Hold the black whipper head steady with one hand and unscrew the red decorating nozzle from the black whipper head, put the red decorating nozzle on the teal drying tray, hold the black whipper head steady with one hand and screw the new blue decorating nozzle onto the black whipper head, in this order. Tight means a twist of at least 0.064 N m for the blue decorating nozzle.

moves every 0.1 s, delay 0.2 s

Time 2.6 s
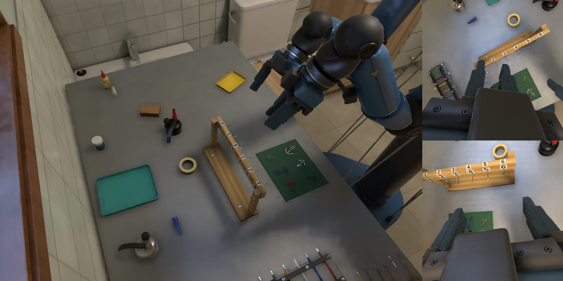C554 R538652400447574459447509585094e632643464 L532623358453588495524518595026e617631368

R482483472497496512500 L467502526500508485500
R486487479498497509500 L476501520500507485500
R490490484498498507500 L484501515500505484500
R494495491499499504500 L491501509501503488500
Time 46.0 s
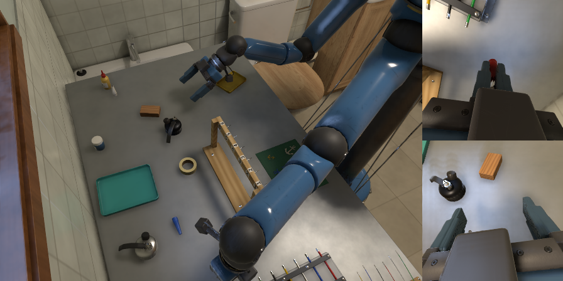C554 R480691452425558467460500591094e593682499 L511681294500600500420500440012e567638350

B497512426
B497511427
B498511430
B498510435
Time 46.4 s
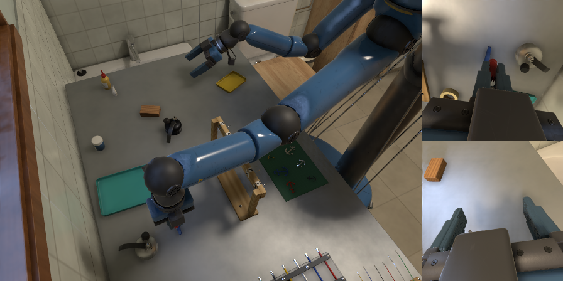C554 R481691486420558484481500598094e602682506 L477681324500600500409500459012e544638366

B498509443
B498508453
B499506464
B499504475
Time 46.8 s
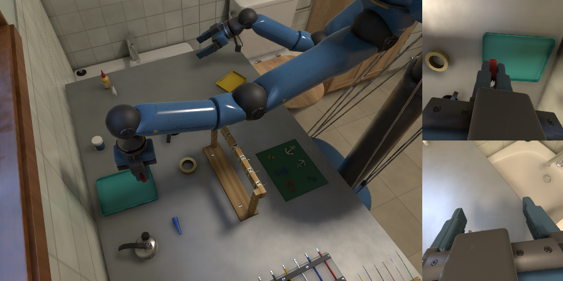C554 R489691514418558500500500600094e612682511 L454681356500600500403500477012e527638385

B499502488
hold
hold
hold
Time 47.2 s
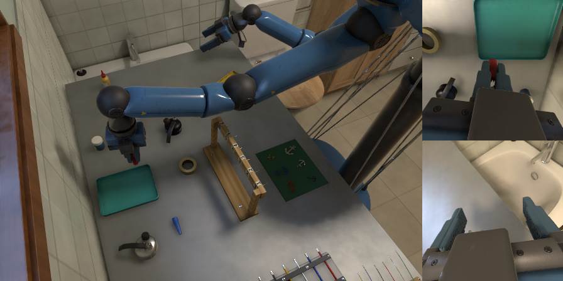C554 R492691522418558505506500600094e616682512 L447681367500600500401500483012e521638393

hold
L502508495
L505517490
L507523486
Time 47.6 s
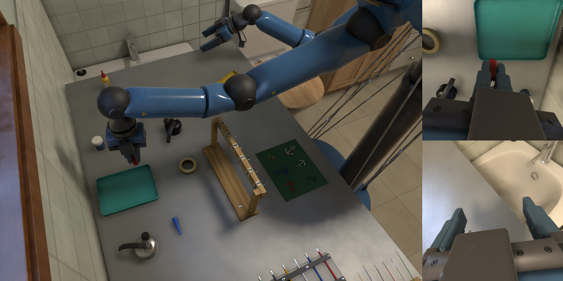C554 R492691522418558505506500600094e616682512 L448681367500600500401500483012e521638393

L507526485
L506526487
L503523491
L501519496
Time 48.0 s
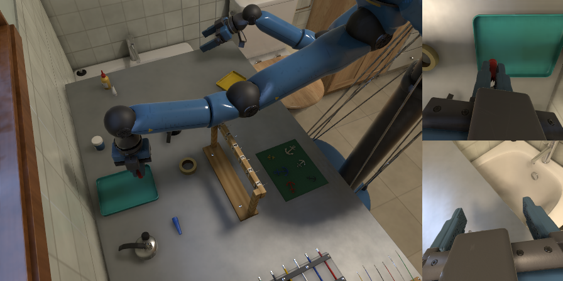C554 R492691522418558505506500600094e616682512 L450690361500600500401500483012e524642391

L501513499
L501508500
L500506500500500500510
hold
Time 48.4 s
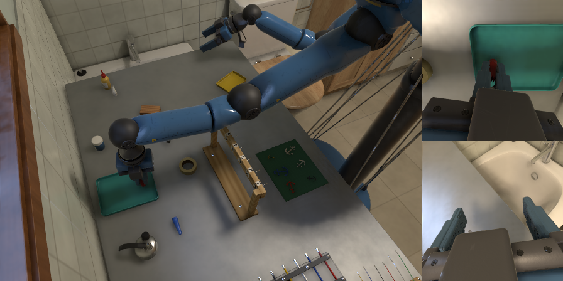C554 R492691522418558505506500600094e616682512 L451699359500600500401500483012e525643389

hold
hold
hold
hold
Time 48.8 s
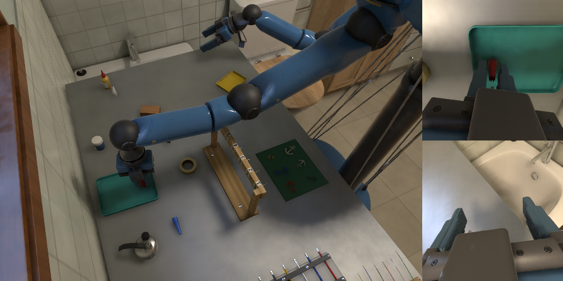C554 R492691522418558505506500600094e616682512 L451700359500600500401500483022e525643389

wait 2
L500490500500500500506
L500479501501500501500
L502475504506499503500
L504476507512497504500
L504479509517496505500
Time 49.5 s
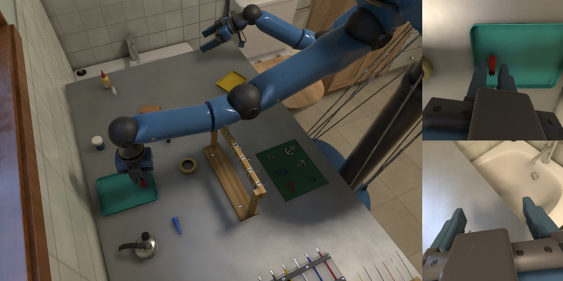C554 R492691522418558505506500600094e616682512 L451696359500600500401500483026e525643389

L505484511520496507500
L505488511521496507500
L505490511520496506500
L504491509518497505500
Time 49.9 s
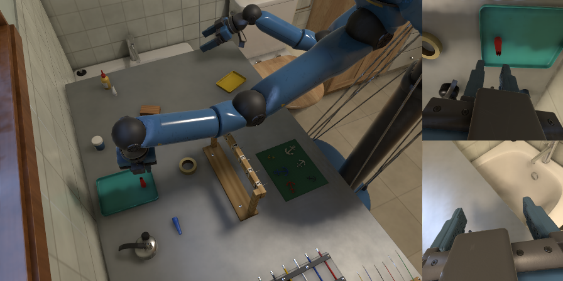C554 R492691522418558505506500600094e616682512 L453687363491597523403496478028e528646384

L503493507515498504500
L503494506511498503500
L502496505508499502500
L501497502505499502500
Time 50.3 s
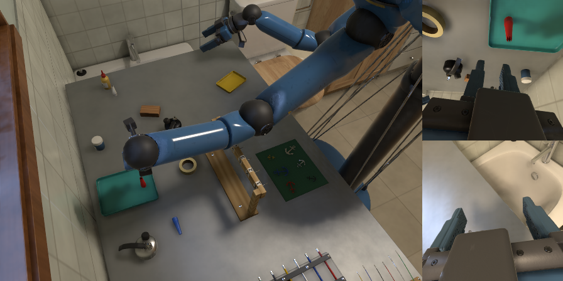C554 R492691522418558505506500600094e616682512 L454683367482586547404495472028e532648380

hold
L500500500500500500500
hold
B499500500
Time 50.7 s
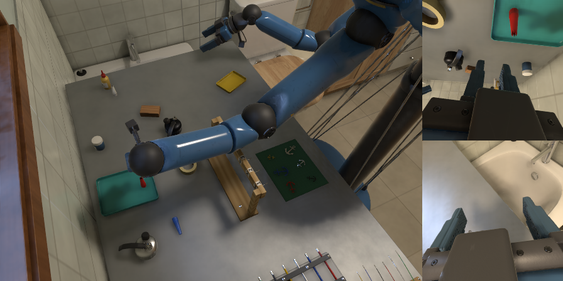C554 R492691522418558505506500600094e616682512 L455681368478582554405495470028e534650378

B494503500
B484509501
B475515502
B469518502
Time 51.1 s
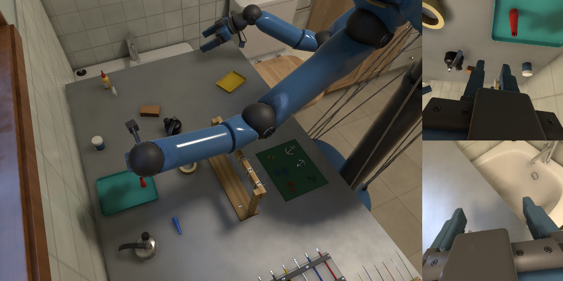C554 R493691522418558505506500600094e617682511 L455682368479582553405495470028e534649378

B468518502
L501500499 B472515502
B481511501
hold
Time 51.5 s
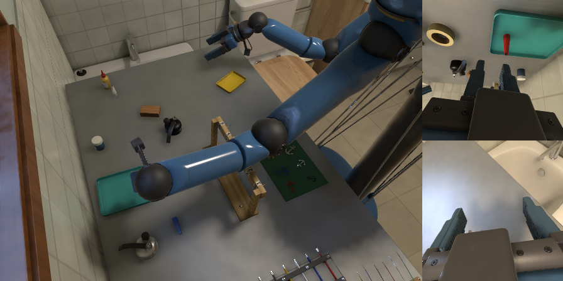C554 R498691506418558505505500600094e622682497 L462682352478582553405495469028e540649363

B499501500
hold
B498501500
B497502501
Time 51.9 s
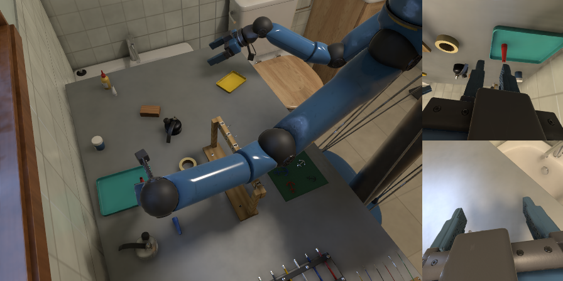C554 R500691501418558504505500600094e624682492 L464681347478582553405495469028e543649358

B496502501
B495502500
B495503500
B495503500
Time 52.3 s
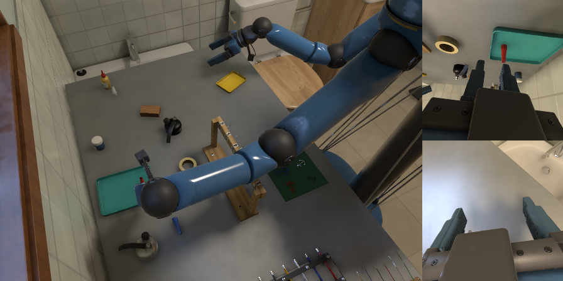C554 R501691500418557504505500600094e624682491 L465682345478582553405495469028e543649357

B494503500
B493504501
B493505501
B492505501
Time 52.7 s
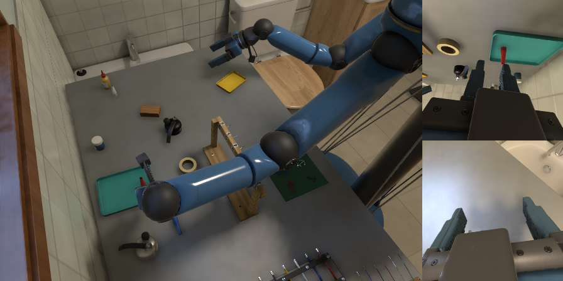C554 R501691498418558504505500600094e625682488 L466682343478582553405495469028e544649354

B492504500
B492504500
B491505501
B491505501
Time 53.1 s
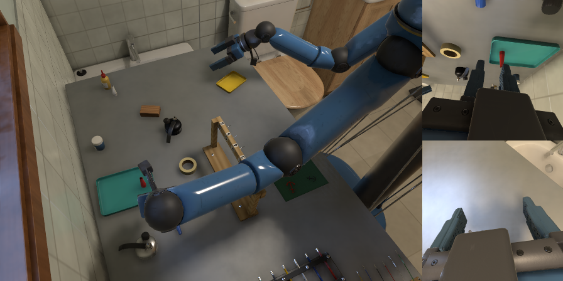C554 R503691493418558504505500600094e627682484 L467682339478582553405495469028e546649350

B491505501
B491506501
B491506501
B491505500
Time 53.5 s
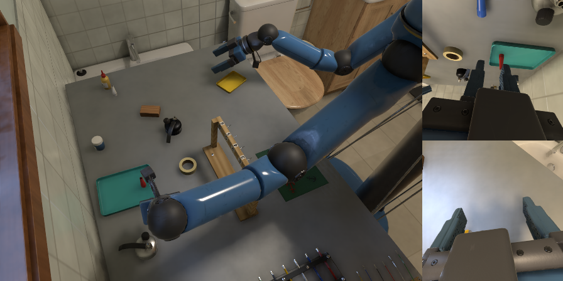C554 R505691489418558504505500600094e628682480 L469682334478582553405495469028e548649346

B491505500
B491505501
B491505501
B492504500
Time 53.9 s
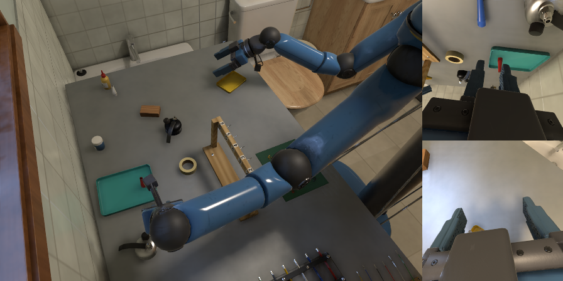C554 R506691484418558504505500600094e630682476 L471682330478582553405495468028e550649341

B493504500
B493504501
B493504501
B494504500
